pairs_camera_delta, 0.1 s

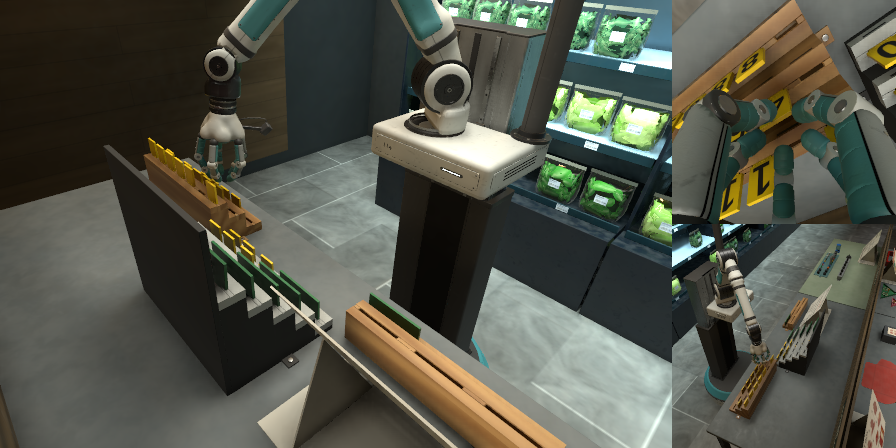R -273 -122 1042, -12 88 46, -73 23 -65, 31, tips 0 -23 147, 23 -7 146, 13 19 146, -14 20 147, -23 -7 146. Base. Camera 627, 3 -84 -55

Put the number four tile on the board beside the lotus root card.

position x=-11 y=+7 z=+13 rotation rx=+0.1 ry=+0.1 rz=+0.4 grip=-1 thumb thumb_x=+0 thumb_y=+0 thumb_z=+0 index index_x=+0 index_y=+0 index_z=+0 middle middle_x=+0 middle_y=+0 middle_z=+0 ring ring_x=+0 ring_y=+0 ring_z=+0 little little_x=+0 little_y=+0 little_z=+0 | base forward=+0 left=+0 turn_left=+0.0
